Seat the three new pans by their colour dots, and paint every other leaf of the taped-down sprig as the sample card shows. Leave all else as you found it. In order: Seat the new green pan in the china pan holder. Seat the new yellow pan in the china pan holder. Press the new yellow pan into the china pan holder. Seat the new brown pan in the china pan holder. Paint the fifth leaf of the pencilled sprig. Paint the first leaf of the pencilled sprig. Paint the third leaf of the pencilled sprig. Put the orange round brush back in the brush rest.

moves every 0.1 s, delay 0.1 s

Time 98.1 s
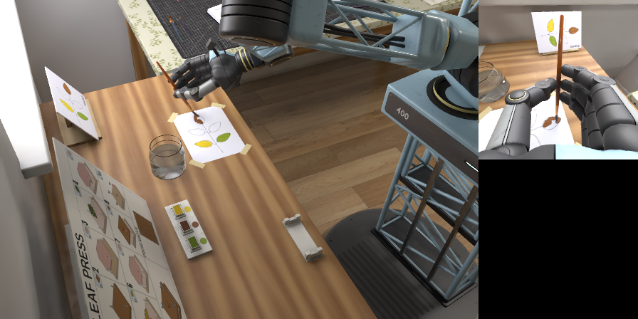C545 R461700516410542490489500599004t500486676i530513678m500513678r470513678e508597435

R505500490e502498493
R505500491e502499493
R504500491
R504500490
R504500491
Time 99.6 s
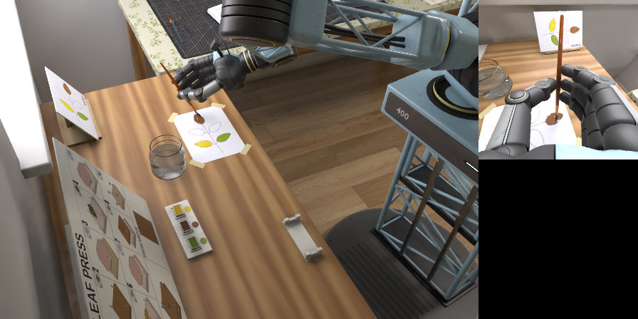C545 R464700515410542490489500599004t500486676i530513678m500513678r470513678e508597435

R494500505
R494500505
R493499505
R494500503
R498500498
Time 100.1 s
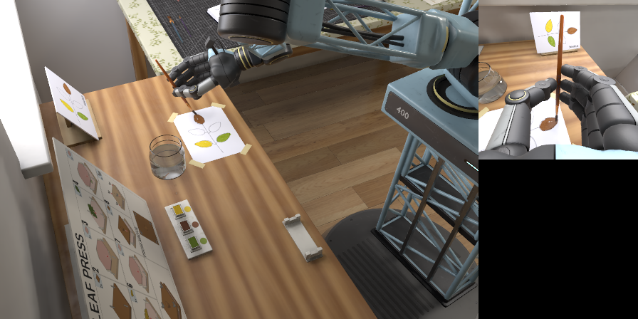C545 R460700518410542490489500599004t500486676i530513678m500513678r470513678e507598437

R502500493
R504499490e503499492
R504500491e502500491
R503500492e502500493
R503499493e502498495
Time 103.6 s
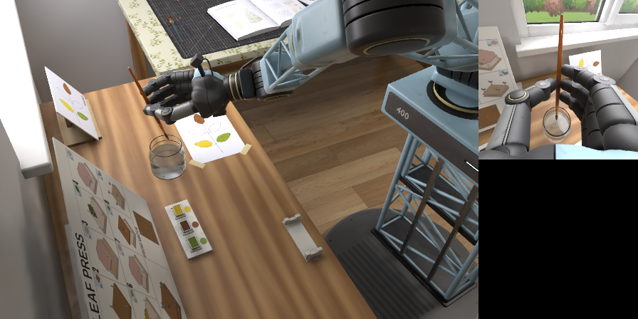C545 R452673465404529504504500600004t500486676i530513678m500513678r470513678e547570387

R499534500e480534493
R498546500e474547492
R500545501e476546494
R501529507
R501512509
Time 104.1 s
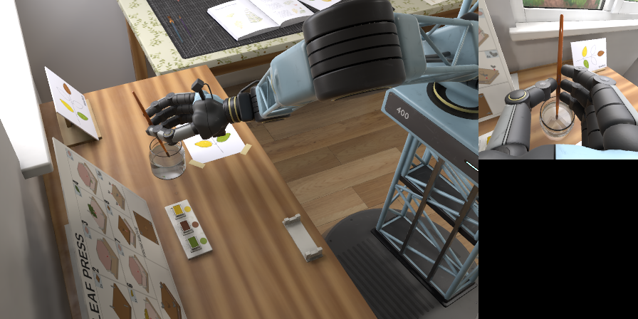C545 R452691465404529503504500600004t500486676i530513677m500513678r470514678e537586385

R501501502
R500500492
R499499486
R499499487
R500500498
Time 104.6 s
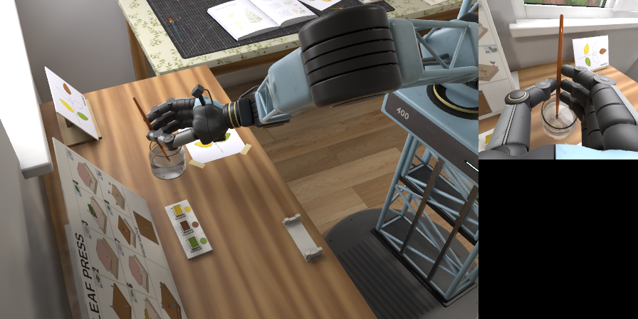C545 R452692464404529503504500600004t500486676i530513677m500513678r470514678e536588385

R501500508e496504503
R501500514e492506506
R501500513e492504507
R500499503e498501502
R499500492
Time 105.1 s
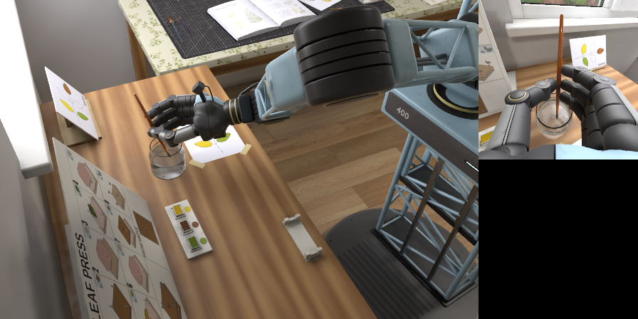C545 R452692468404529504504500600004t500486676i530513677m500513678r470514678e535589386

R500500485
R500500487
R500500498
R500500508
R500500514
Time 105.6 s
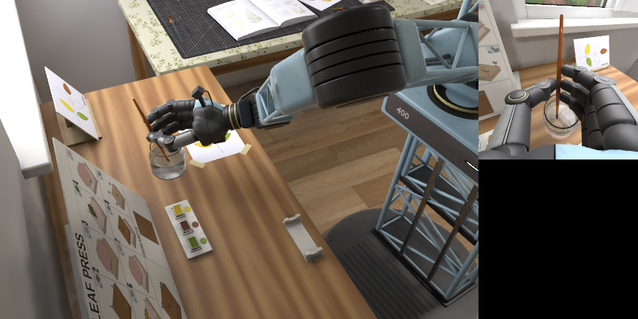C545 R452692463404529504504500600004t500486676i530513677m500513678r470514678e537588384

R501500513e492505507
R501499503e499503500
R500497493
R499484492
R500469497e517469501
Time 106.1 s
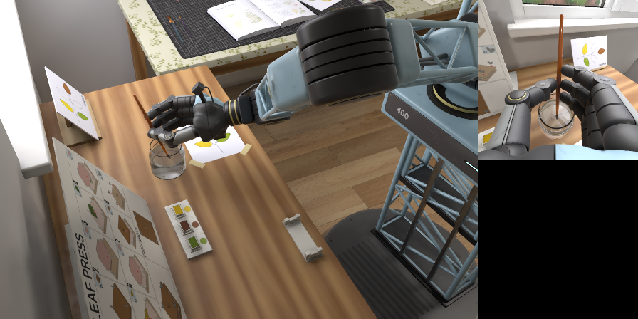C545 R452691465404529503504500600004t500486676i530513677m500513678r470514678e536588385

R500458500e522460504
R500456499500499499500e526456505
R504466497500498492500e531458503
R509479494500496485500i500495498m500494498r500494498e534462500
R512486491500495481500e534464501
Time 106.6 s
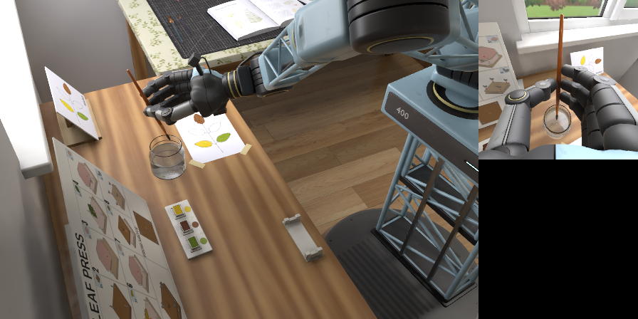C545 R454672464408539500501500600004t500486676i530513677m500513678r470514678e551565387

R516493490500495480500e532463508
R522502486501493479500e529459518
R528510482501491478500e526458526
R530512480502490478500e524461530
R530512480503488479500e520466529
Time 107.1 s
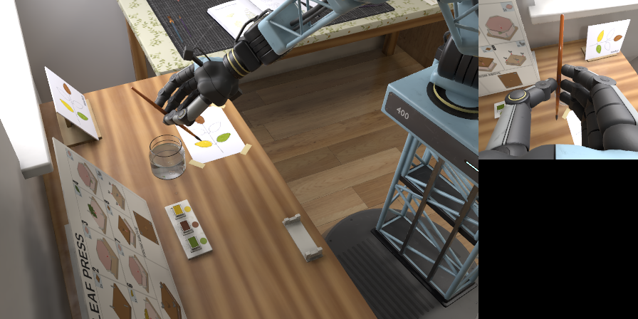C545 R465674457426567492489500599004t500486676i530513677m500513678r470514678e563549393

R530512479503487480500e516473526
R530514479504486480500e513480521
R532515477505483481500e509495500
R535516475506480481500e506508481
R539518471508476481500e507512475
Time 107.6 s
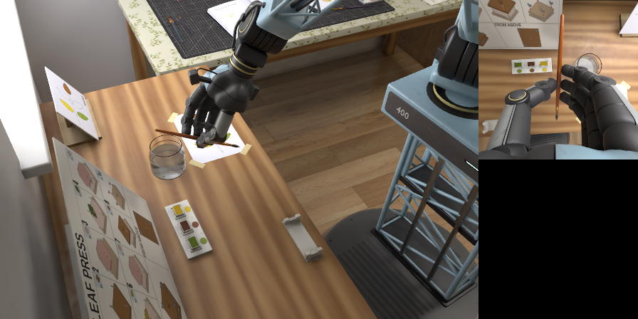C545 R482681446456588484464499593004t500486676i530513677m500513678r470514678e572538402

R543521468510471481500
R547522466511467483500
R549523465512463486500
R548523466511461489500
R547522467510460492500
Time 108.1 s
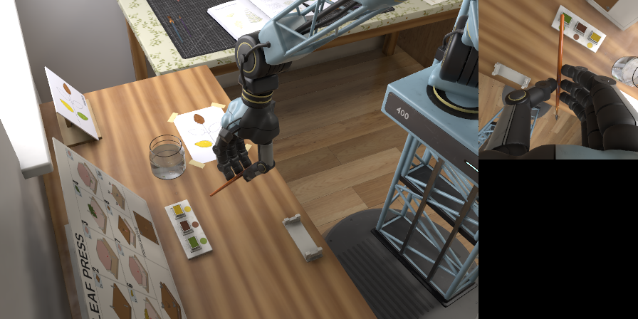C545 R506691430490599489419498558004t500486676i530513677m500513678r470514678e579543389

R545521469508460494500
R543519471507459497500e526496492
R541518473505459499500e524492499
R539518474503459499500e520490502
R532520479502466499500e509495503
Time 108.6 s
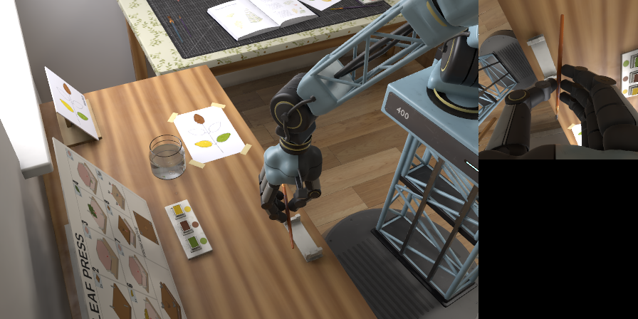C545 R529702415499600501401499488004t500486676i530513677m500513678r470514678e592543383

R520523488501478500500e495502500
R510519495500490500500e488505498
R504510498e491503499
hold
hold
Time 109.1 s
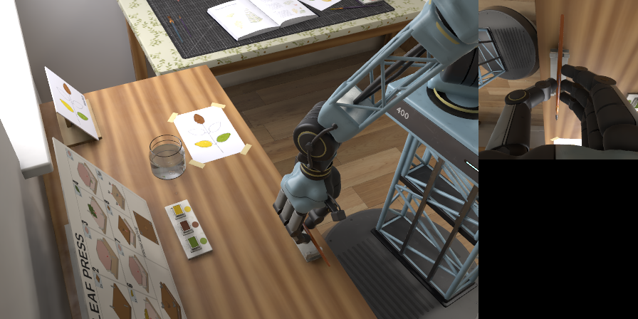C545 R537711410499600502408500461004t500486676i530513677m500513678r470514678e592543382

R499499500500500500500
hold
R500500500
hold
hold
